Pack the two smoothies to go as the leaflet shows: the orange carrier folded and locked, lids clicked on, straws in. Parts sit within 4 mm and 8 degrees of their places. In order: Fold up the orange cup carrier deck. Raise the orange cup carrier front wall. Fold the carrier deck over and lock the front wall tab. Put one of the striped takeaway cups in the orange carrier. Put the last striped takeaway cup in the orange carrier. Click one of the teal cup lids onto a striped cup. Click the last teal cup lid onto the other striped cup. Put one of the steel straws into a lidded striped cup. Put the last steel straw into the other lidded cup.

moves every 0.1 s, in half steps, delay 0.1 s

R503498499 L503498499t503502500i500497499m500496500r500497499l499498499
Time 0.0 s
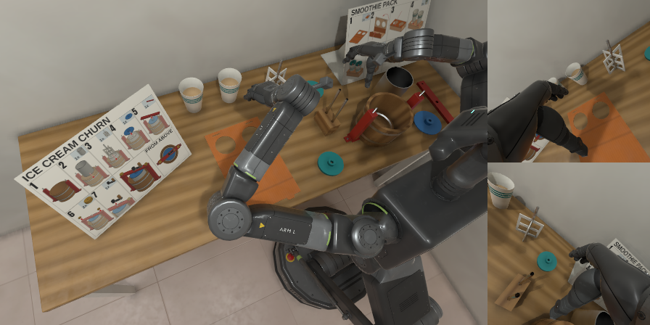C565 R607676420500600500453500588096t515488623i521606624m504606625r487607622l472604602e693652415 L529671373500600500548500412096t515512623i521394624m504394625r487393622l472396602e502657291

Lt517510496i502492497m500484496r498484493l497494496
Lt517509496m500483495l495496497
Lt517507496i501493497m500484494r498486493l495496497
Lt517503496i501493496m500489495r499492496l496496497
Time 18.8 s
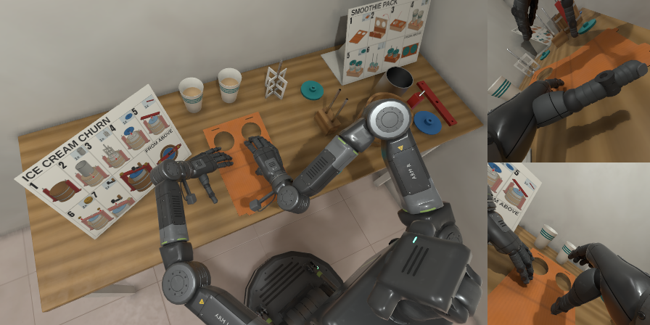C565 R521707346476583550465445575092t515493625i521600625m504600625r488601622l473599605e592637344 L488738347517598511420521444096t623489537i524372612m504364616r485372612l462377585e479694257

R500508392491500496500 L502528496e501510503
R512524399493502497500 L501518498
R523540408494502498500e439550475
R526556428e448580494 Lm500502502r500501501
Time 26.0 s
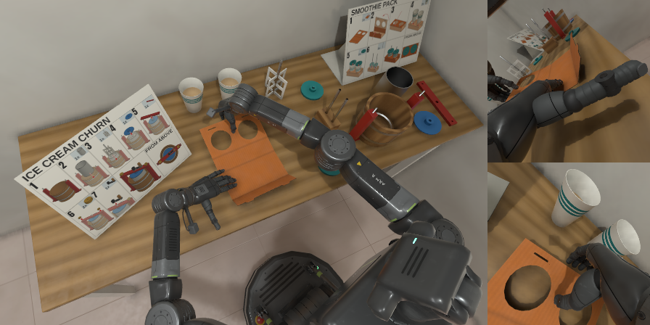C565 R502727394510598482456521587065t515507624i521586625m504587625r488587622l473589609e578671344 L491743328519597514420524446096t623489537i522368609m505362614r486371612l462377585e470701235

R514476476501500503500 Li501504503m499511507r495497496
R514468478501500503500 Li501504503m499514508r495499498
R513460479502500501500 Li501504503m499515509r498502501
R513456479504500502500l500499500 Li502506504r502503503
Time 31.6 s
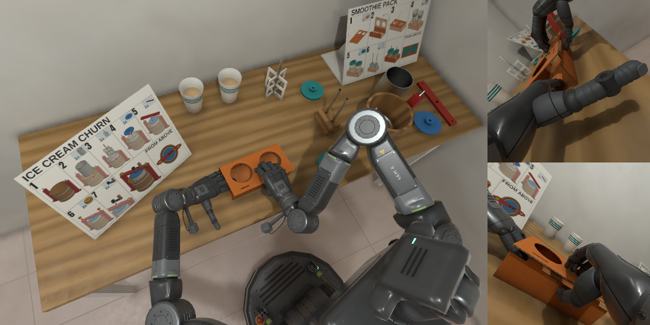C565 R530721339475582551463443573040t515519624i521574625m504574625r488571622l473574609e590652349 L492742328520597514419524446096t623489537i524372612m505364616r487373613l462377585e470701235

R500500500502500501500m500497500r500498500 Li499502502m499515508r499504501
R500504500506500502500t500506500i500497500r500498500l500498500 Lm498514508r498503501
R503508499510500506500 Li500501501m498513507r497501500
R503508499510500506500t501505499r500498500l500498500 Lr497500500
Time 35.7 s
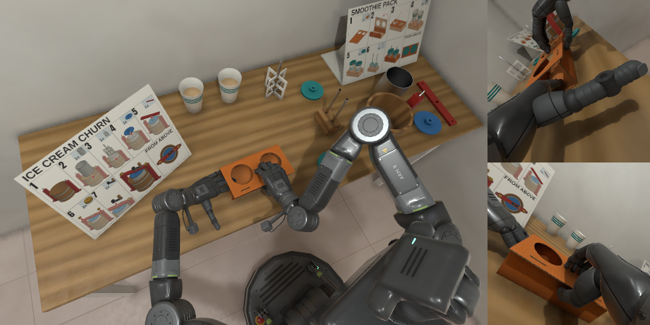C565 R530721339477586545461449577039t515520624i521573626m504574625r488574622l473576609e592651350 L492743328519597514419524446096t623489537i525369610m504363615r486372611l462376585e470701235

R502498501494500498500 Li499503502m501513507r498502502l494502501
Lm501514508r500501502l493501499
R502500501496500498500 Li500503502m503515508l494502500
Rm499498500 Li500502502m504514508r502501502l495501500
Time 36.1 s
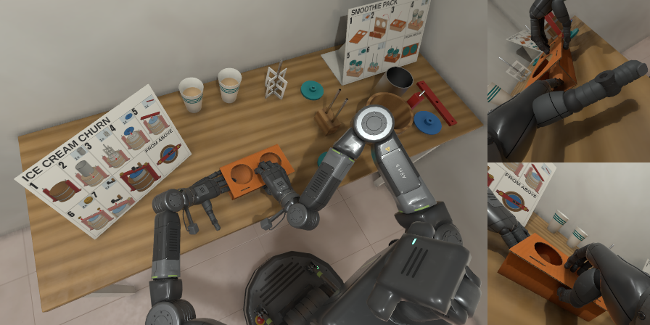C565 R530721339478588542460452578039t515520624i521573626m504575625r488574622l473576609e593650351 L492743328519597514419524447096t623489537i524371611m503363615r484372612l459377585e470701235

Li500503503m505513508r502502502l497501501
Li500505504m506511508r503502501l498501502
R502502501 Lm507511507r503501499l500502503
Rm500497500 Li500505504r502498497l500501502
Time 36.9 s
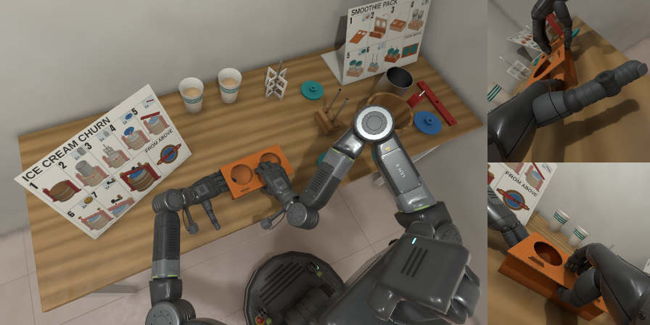C565 R530722339479588542460453579038t515520624i521573626m504573625r488574622l473576609e593651351 L492743328519597514419524446096t623489537i524371612m506363616r486372610l462379588e470701235

R501510498 Li497501501m501510506l496497496
Li499503503m500512507r500501502l495497496
R500508500m501498501 Li501505504m500513508r499502503l494498496
Rm501497501 Li503506505r500504504l494498496
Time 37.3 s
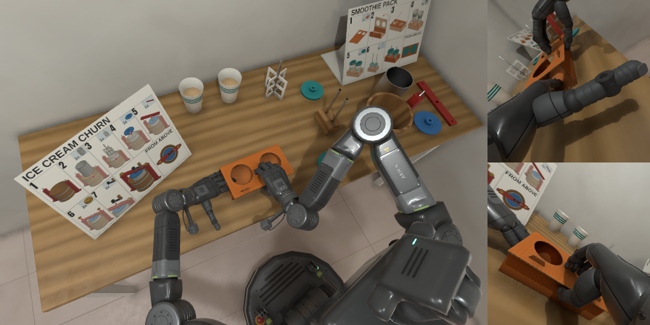C565 R530723339478588543460452578039t515520624i521574626m504574625r488574622l473576609e593651350 L492743328519597514419524446096t623489537i522371611m504362614r485371612l460377585e470701235

R500506500 Li505507505m502513508r500505504
R500504500 Li507506504m503513508r501505502
Li509500500m504513508r502499499l496497496
Li509496496m504512507r502496496
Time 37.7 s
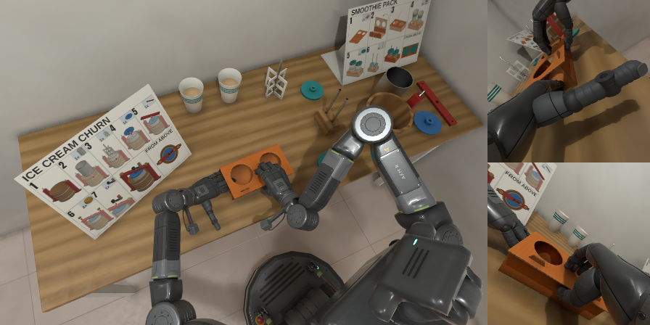C565 R531722339479588543460452578039t515520624i521573626m504574625r488574622l473576609e593651350 L492742328520597515419524446096t623489537i524373613m504364616r485373613l460377586e470701235

Li507495496m504512507r502496495
Rm501496500 Li501494495r501496495l496498495
L501510498493500506500i494494495m504514508r499501501l496498495
L502502496493498506500i492500500m505515509r499503503l496499497
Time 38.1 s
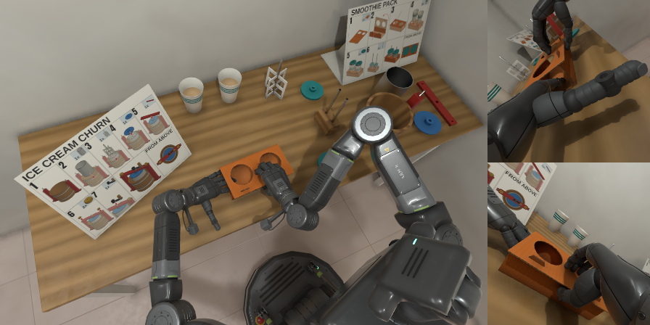C565 R530722339479588543460452578039t515520624i521573626m504574625r488574622l473576609e593651350 L492743328519597514419524446096t623489537i530367608m504362615r487368608l460376583e470701235

Rm500496500 L499492493493494506500i495504504m505516509r499504504l497500500
L485490485m505515508l498503504
L466492477496496505500i500503502m504512506l499504505
L452496474i500501501m499507503l500503505
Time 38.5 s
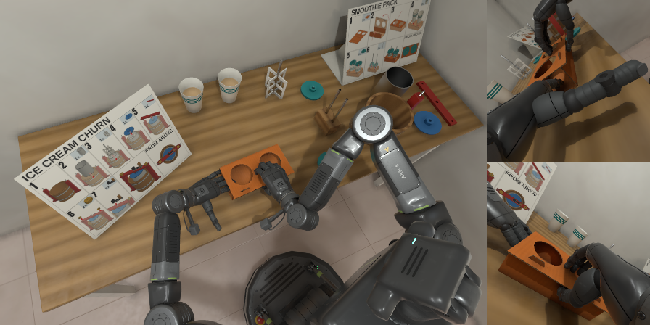C565 R530722339478588543460452578039t515520624i521573626m504574625r488574622l473576609e593651350 L490741326518598513420522444096t623489537i524371611m508368619r485372612l459377585e469699232

R502504501 L447494471m494501500l502502504e492484484
R502498501 L448474474m490495496l503499499e490476487
R503488499 L454446481m490489493l502498497e489468491
R506482490 L464422487m498493496l501496495
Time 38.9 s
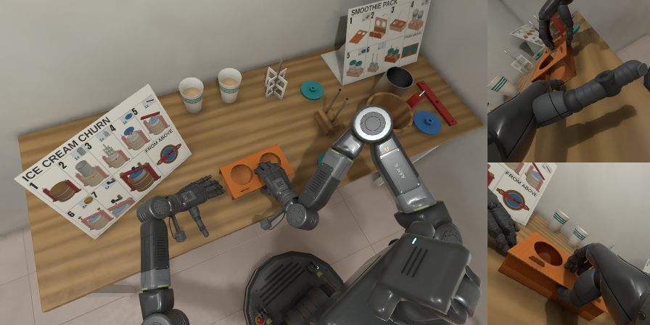C565 R530722339479588542460453579038t515520624i521573626m504572625r488574622l473576609e593650350 L479737320517598513421521443096t623489537i524372612m501367617r485372612l461380589e466695228

R512476481m500501500 L475410492m504498499
R514464476494500498500m500503500 L486422496l499496495
R514450476487502495500 L493446497m503501501l499496495
R508432490479502489500 L496474498
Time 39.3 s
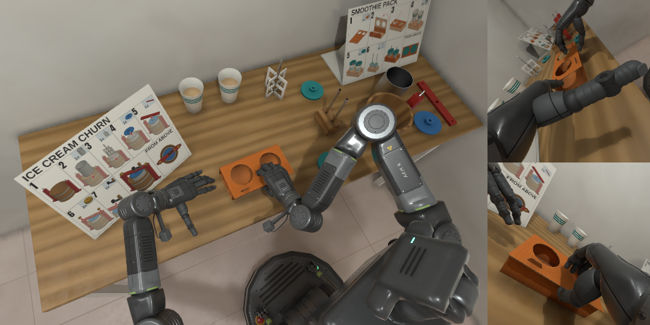C565 R532716335480590539460456580038t515520624i521573626m504572625r488574622l473576609e595645350 L474721319516598512421521443096t623489537i524372612m503363615r485372612l461377586e465689229

R501420503473502487500 Lm501501501l500499498
R497428507477500488500
R500450504484500491500 Ll501501502
R501472503491500496500
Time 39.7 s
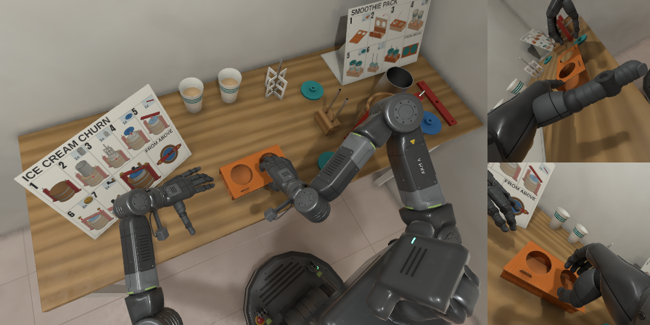C565 R532702334488596524457473586038t515520624i521573626m504573625r488574622l473576609e606638351 L473719319516598512421520443096t623489537i524372612m504364616r485372612l461375583e465688229

Ll500501502
Ll500501501
hold
Ll499498498
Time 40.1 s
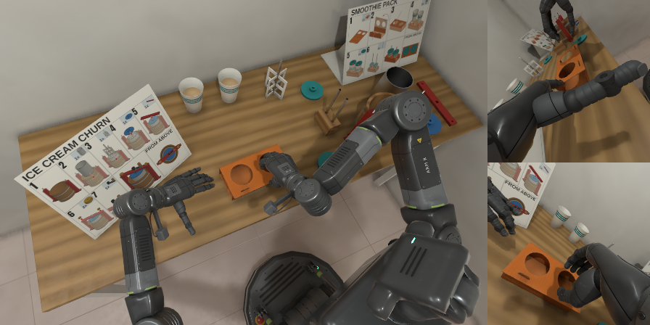C565 R532699334489597521457476587038t515520624i521573626m504573625r488574622l473576609e607637351 L473719319516598512421520443096t623489537i524372612m504364616r485372612l462377586e465688229

Ll499496495
R504500502 L504498500
R504502502 Ll500498498
L504498500
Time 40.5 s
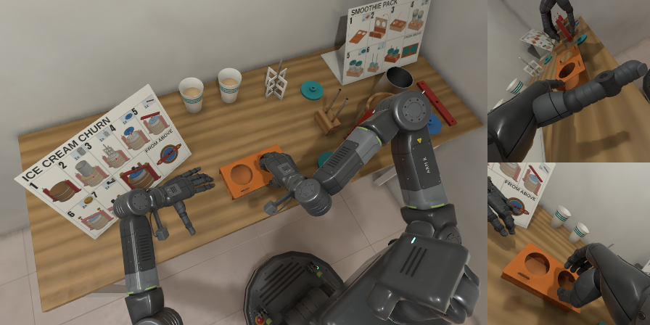C565 R532700334489597522457476587038t515520624i521573626m504573625r488574622l473576609e607637351 L473719319516598512421521443096t623489537i524372612m504364616r485372612l461374582e465688229

Ll500501501
Ll500502502
hold
B504502500
B513508501
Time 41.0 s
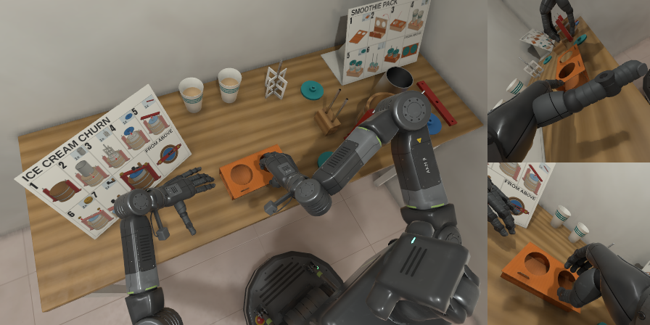C565 R533700335489597522457476587038t515520624i521573626m504573625r488574622l473576609e606638352 L473719319516598512421520443096t623489537i524372612m504364616r485372612l461377585e464688229

B527517502
B538524503
B544527503
R496500500 B544527503
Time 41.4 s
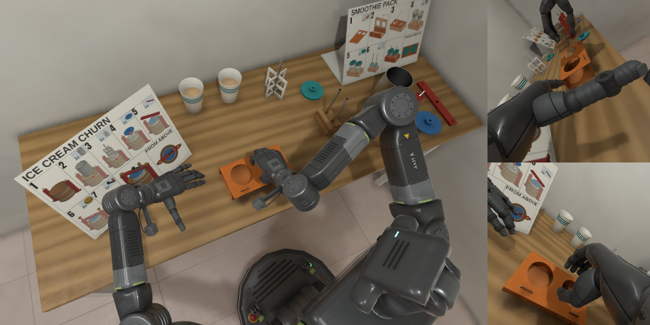C565 R518700339489597521456476587038t515520624i521573626m504573625r488574622l473576609e589638358 L459719323516598512421520442096t623489537i524372612m504364616r485372612l461377585e448688234

B538524503
B528517502
B514509501
hold
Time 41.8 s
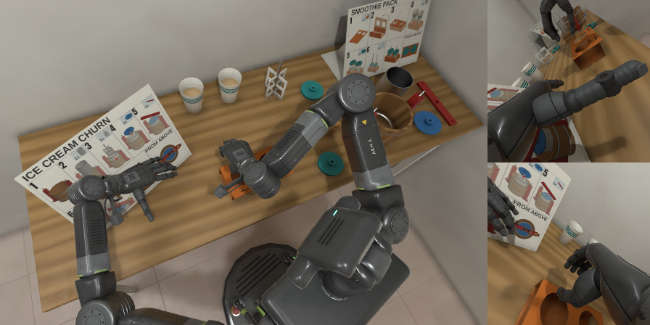C565 R500700345489597521456476586038t515520624i521573626m504573625r488574622l473576609e575637363 L441720328517598512422521442096t623489537i524372612m504364616r485372612l461377585e434688238

hold
hold
hold
hold
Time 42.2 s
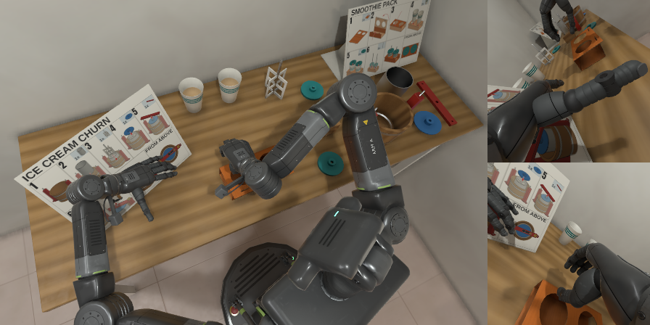C565 R502699344488597522456476586038t515520624i521573626m504573625r488574622l473576609e575637362 L443719328516598513421520442096t623489537i524372612m504364616r485372612l461377585e435688238

hold
hold
hold
hold
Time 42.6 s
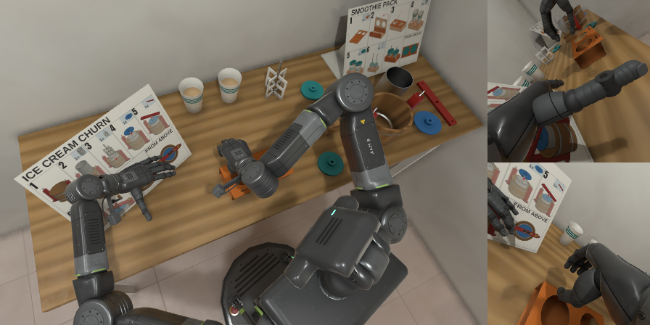C565 R501700344489597521456476586038t515520624i521573626m504573625r488574622l473576609e575637362 L442719328516598512422521441096t623489537i524372612m504364616r485372612l461377585e435688238

hold
R500498520498500499500t500496500i500504500m500504500r500504500l500504500
R502496542496502498500t500491500i500510500m500510500r500510500l500509500
R504494569496504498500t500486500i500515500m500515500r500514500l500511500
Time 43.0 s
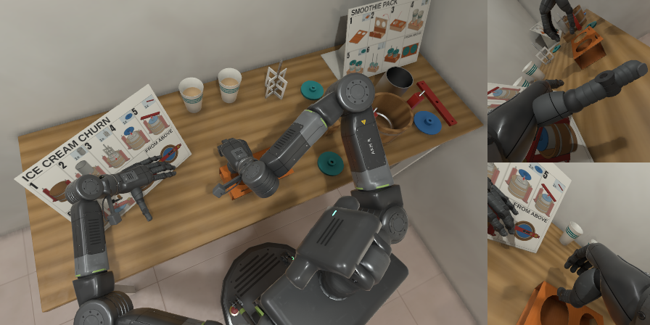C565 R501700347489597521456477587042t515518624i521575626m504576625r488576622l473579609e578638364 L442719328516598512422521441096t623489537i524372612m504364616r485372612l461377585e435688238

R504492590494504498500t500483500i500517500m500517500r500517500l500512499
R501490607492504499500t500482500i500515500m500517500r500515500l500512497
R501490611492506499500t500482499i500513500m500517500r500514500l500512495
R503490614493506497500t500487499i500509500m500512500r500513500l500510495
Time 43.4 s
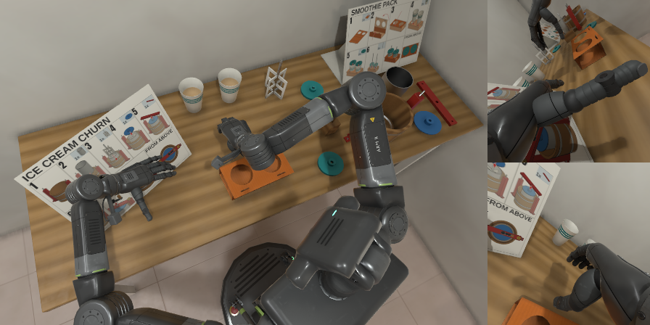C565 R501699367492598516458482589084t515497624i521596626m504597626r487596622l473595607e588642368 L442719328516598512422520441096t623489537i524372612m504364616r485372612l461377585e435688238

R501490613493504497500i500507499r500508500l499507496
R501490613493504497500i500504499l499506497
R501490613494506498500
R501490613494506498500
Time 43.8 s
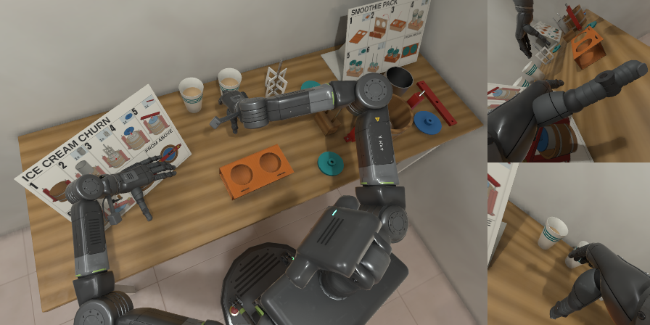C565 R501697391495599510461489591096t515488623i521605624m504606626r487606622l473602604e592646370 L442719328516598512422520441096t623489537i524372612m504364616r485372612l461377585e435688238

R501490613493506497500
R501490613492506499500
R500490610494506500500
R499490606494504498500
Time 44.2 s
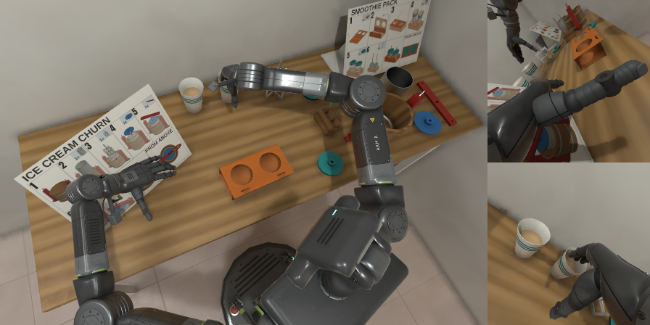C565 R501696416498600504465496594096t515488623i521604625m504606626r487606622l472604602e587650370 L442719328516598512422520441096t623489537i524372612m504364616r485372612l461377585e435688238

R498490594494504498500
R499492571496504498500
R500494548
R500496522
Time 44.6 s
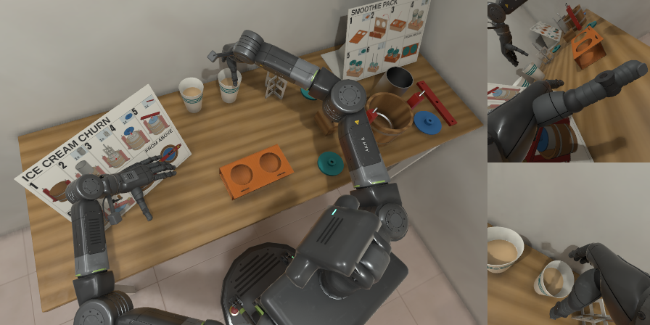C565 R501695434500600499468500595096t515488623i521604625m504606626r487606622l472604602e576653369 L442719328516598512422520441096t623489537i524372612m504364616r485372612l461377585e435688238

R500496504
hold
R501498498500500500500
R501498498
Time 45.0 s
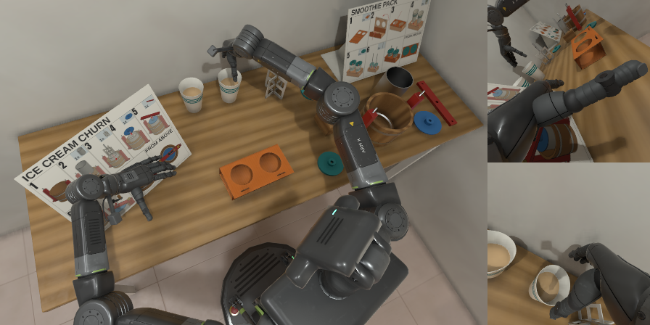C565 R501694436500600500468500595096t515488623i521604625m504606626r487606622l472604602e575654368 L442719328516598512422520441096t623489537i524372612m504364616r485372612l461377585e435688238

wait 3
R502496496
hold
R502496496
hold
hold
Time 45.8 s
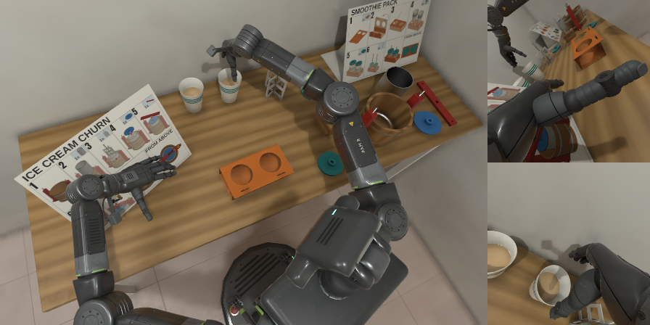C565 R500694436500600500468500595096t515488623i521604625m504606626r487606622l472604602e574653368 L442719328516598512422520441096t623489537i524372612m504364616r485372612l461377585e435688238

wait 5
R505514498
R506532500
R506548500
R504552500
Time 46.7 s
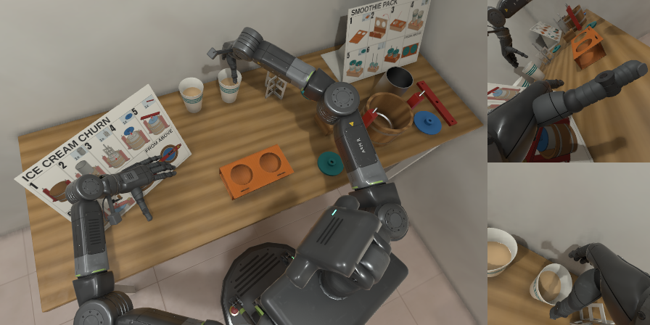C565 R501699436500600500468500595096t515488623i521604625m504606626r487606622l472604602e576656369 L442719328516598512422520441096t623489537i524372612m504364616r485372612l461377585e435688238

R503548499
R503540499
R502530496
R503524497
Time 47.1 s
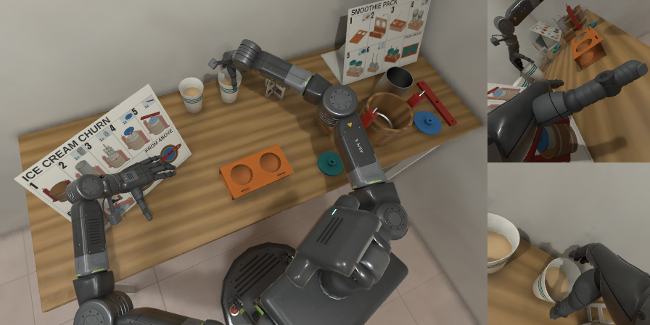C565 R501709436500600500468500595096t515488623i521604625m504606626r487606622l472604602e577660370 L442719328516598512422520441096t623489537i524372612m504364616r485372612l461377585e435688238

R503512499
hold
hold
hold
hold
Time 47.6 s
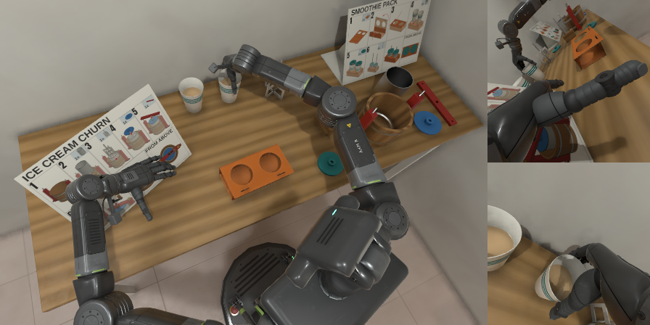C565 R501711436500600500468500595096t515487623i521604625m504606626r487606622l472604602e577661370 L442719328516598512422520441096t623489537i524372612m504364616r485372612l461377585e435688238

Rt500501501
Rt500506502i500498501m500498500r500498500l500498501
Ri500492501m500493500r500493500l500494503
Rt500502501i500499501m500489500r500489500l500492504
Ri500501500m500489500r500490499
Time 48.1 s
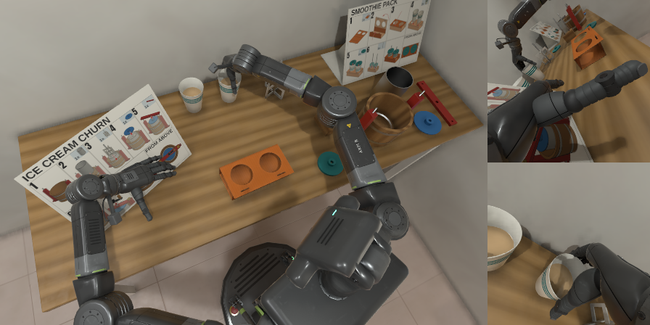C565 R501711436500600500468500595096t514488623i521600625m504599626r487599622l472599605e577661370 L442719328516598512422520441096t623489537i524372612m504364616r485372612l461377585e435688238

Rt501505502i500498501m500502500r500496500l500498501
Rt500514504i499490502m500503500
Rt500522504i499485502m500501500
Rt500524504i499486502m500497500
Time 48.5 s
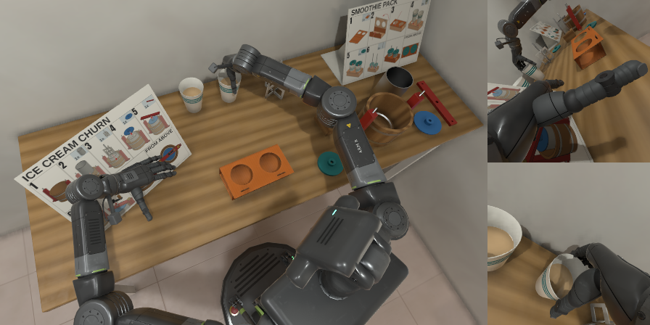C565 R501711436500600500468500595093t514491624i521599626m504598626r487595622l472597606e577661370 L442719328516598512422520441096t623489537i524372612m504364616r485372612l461377585e435688238

Rt501524504i500486502m500495500r500499500l500499501
Rt501519503i500485502l500498501
hold
hold
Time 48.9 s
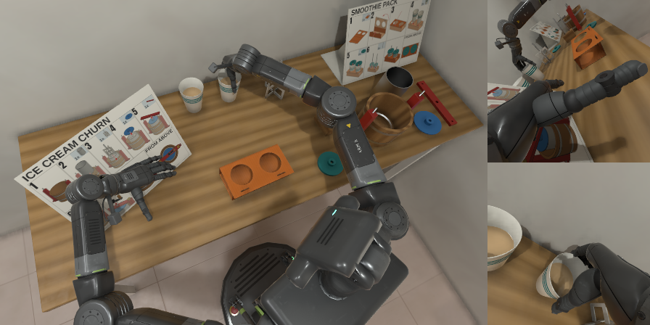C565 R501711436500600499468501595087t514494625i522598625m504595626r488595622l473594607e577661370 L442719328516598512422520441096t623489537i524372612m504364616r485372612l461377585e435688238

R503480499
R503460499
R501436498
R502424490
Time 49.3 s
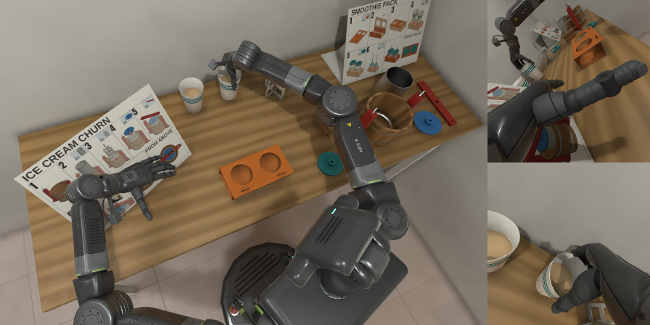C565 R501705436500600500468501595087t514495625i522598625m504595626r488595622l473593608e577658370 L442719328516598512422520441096t623489537i524372612m504364616r485372612l461377585e434688238

R505418467502498501500e511452494
R510422444500496500500e532448496
R515442417500496500500e552456500
R516468398500496500500
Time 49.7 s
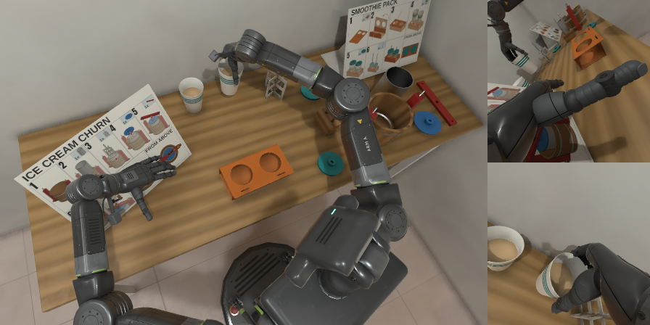C565 R503690425500600500466500594087t514495625i522598625m504595626r488595622l473593608e584648369 L442719328516598512422520441096t623489537i524372612m504364616r485372612l461377585e434688238

R517486390
R518494388498498499500
R518496388498496499500t502518503i498486502
R516498388
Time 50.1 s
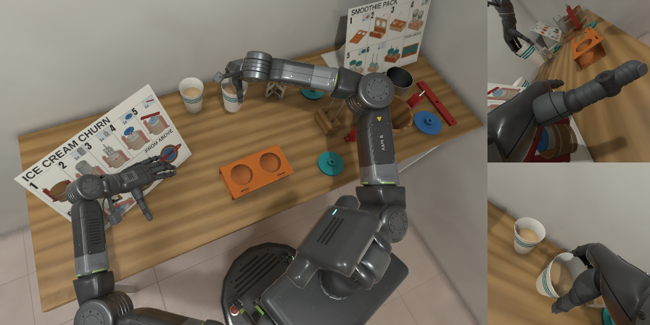C565 R506689402500600501464499593087t514495625i522599625m504595626r488595622l473593608e595643369 L442719328516598512422520441096t623489537i524372612m504364616r485372612l461377585e435688238

R516496388
R517496386498498499500
R516496388498496499500
R516498388e498478490
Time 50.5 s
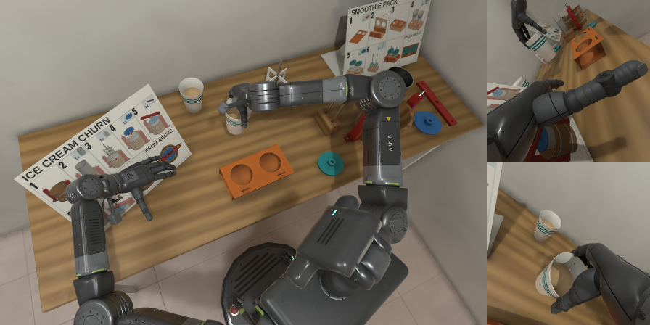C565 R510689379500600501462499593088t515494625i521599625m504595626r488595622l473593608e598640368 L442719328516598512422520441096t623489537i524372612m504364616r485372612l461377585e435688238

R517498386498496499500e490474487
R516496388
R514494393
R514496404498498499500t500518503
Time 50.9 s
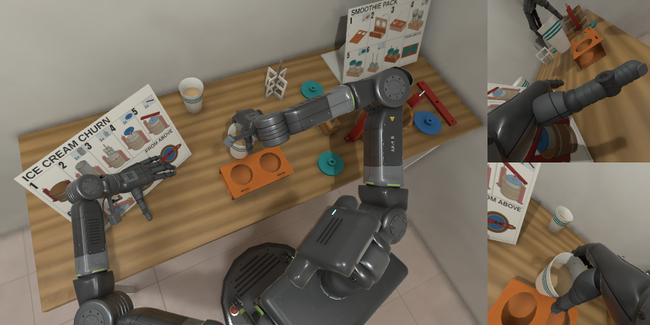C565 R513689355500600500461500592088t515494625i521599625m504595626r488595622l473593608e595635365 L442719328516598512422520441096t623489537i524372612m504364616r485372612l461377585e434688238

R511498427
R508498449500498500500
R504496474
Rt501518503i500484502
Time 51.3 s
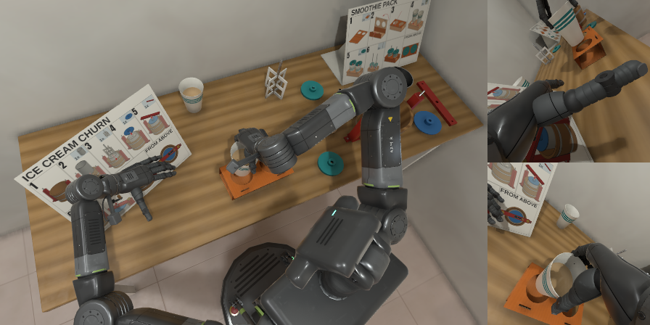C565 R514689344500600501459499591088t514494625i521599625m504595626r488595622l473593608e591632363 L442719328516598512422520441096t623489537i524372612m504364616r485372612l461377585e434688238

hold
hold
Ri499487502
hold
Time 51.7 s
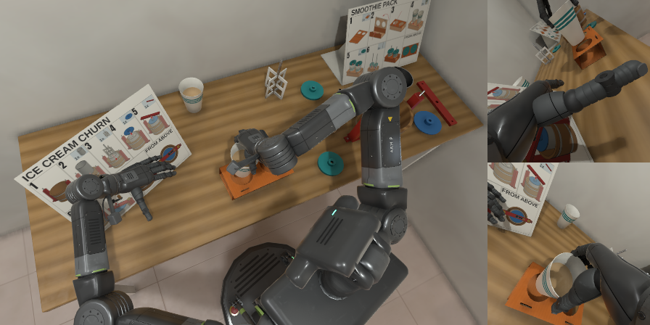C565 R514689344500600500459500591087t514495625i522598625m504595626r488595622l473593608e591632363 L442719328516598512422520441096t623489537i524372612m504364616r485372612l461377585e434688238

R500504494
R501518487i499485502
R501532487
R501542492e487510505
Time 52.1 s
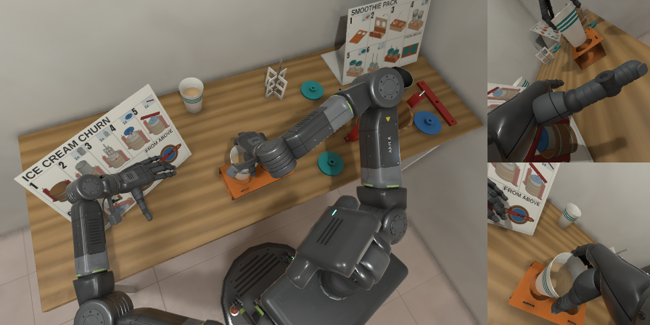C565 R514693342500600500459500591087t514495625i521598625m504595626r488595622l473593608e589633364 L442719328516598512422520441096t623489537i524372612m504364616r485372612l461377585e434688238

R502544496
R503546499
R503542499t500516502i499486502
R503536499
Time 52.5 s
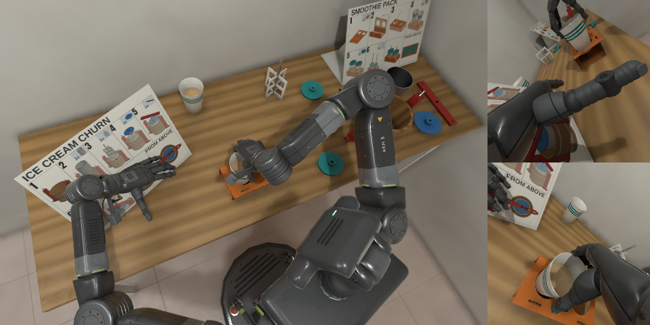C565 R514704342500600500459500591086t514495625i521598625m504595626r488595622l473593608e586637365 L442719328516598512422520441096t623489537i524372612m504364616r485372612l461377585e435688238

R503526499i499485502
R503522499
R502516501
R502516501
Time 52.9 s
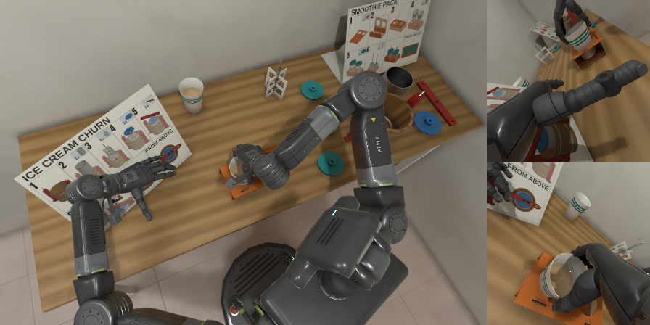C565 R514709342500600500459500591084t514496625i521597625m504594626r488595622l473593608e584640366 L442719328516598512422520441096t623489537i524372612m504364616r485372612l461377585e435688238

R503510499
R503502499
R503500499
Rt502515503
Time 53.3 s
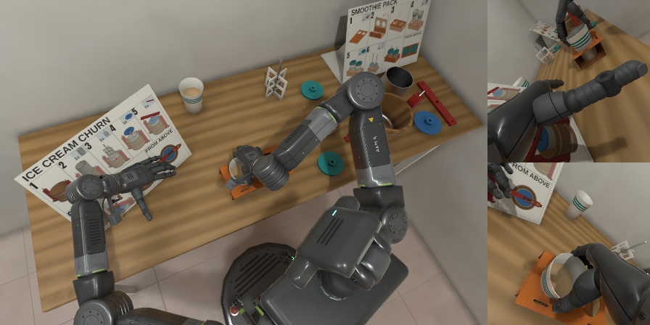C565 R514711342500600500459500591084t514496625i521597625m504594626r488595622l473593608e584641366 L442719328516598512422520441096t623489537i524372612m504364616r485372612l461377585e435688238

hold
R503502499t501508501i499493501m500499500l500501500
Rt500503500i500499500m500499500l500501500
Rt500502500i500501500m500501500r500501500
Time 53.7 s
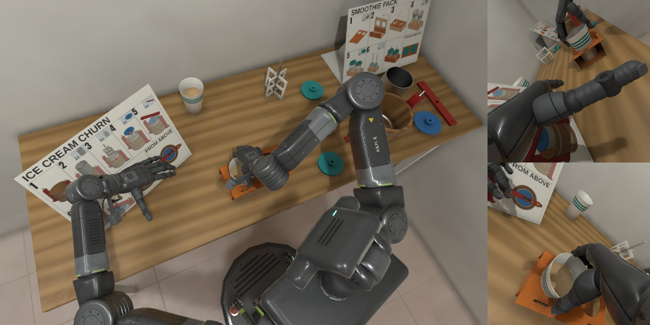C565 R514711342500600500459500591086t514495625i521598625m504594626r488595622l473594607e584641366 L442719328516598512422520441096t623489537i524372612m504364616r485372612l461377585e435688238

Rt500499500i500501500m500502500r500502500l500501500
Rt500499500i500502500m500503500r500503500l500503499
Rt500498500i500501501m500504500r500504500
Rt500496499i500503500m500510500r500510500l499508496
